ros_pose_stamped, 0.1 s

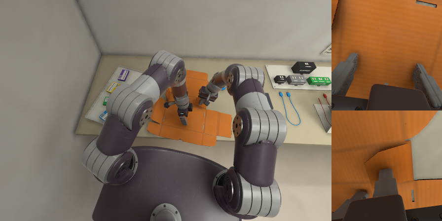R 534 -88 31, 1 21 -98, -1 -98 -21, 0. L 432 -16 18, 0 -25 -97, -100 1 0, 94. Base. Camera 5 14 827, 47 10 -88, 22 -98 0
right_pose: {position: {x: 0.5345, y: -0.0880, z: 0.0314}, orientation: {x: -0.994, y: 0.005, z: -0.002, w: 0.106}}
right_gripper: {position: 0.0000}
left_pose: {position: {x: 0.4316, y: -0.0157, z: 0.0178}, orientation: {x: 0.699, y: -0.703, z: 0.090, w: 0.091}}
left_gripper: {position: 0.0938}
base: {forward: 0.0000, left: 0.0000, turn_left: 0.000}

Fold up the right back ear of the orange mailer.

right_pose: {position: {x: 0.5348, y: -0.1079, z: 0.0707}, orientation: {x: -0.998, y: 0.005, z: -0.003, w: 0.064}}
left_pose: {position: {x: 0.4312, y: -0.0157, z: 0.0110}, orientation: {x: 0.700, y: -0.703, z: 0.089, w: 0.092}}
left_gripper: {position: 0.0940}
base: {forward: -0.0001, left: -0.0001, turn_left: 0.000}
